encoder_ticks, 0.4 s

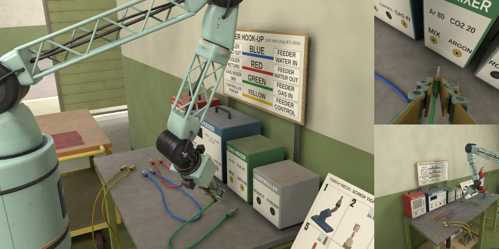R joints 15 66 138 -31 -59 -20, 656 -15 69, 55 31 -77, 49 -87 -1, 16. Torso joints 350. Camera 117 -1075 726, 37 88 -31, 92 -40 -5
2222,2803,3624,1692,1375,1824,16,350

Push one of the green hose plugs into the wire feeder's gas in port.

2060,2766,3658,1895,1375,1941,0,350
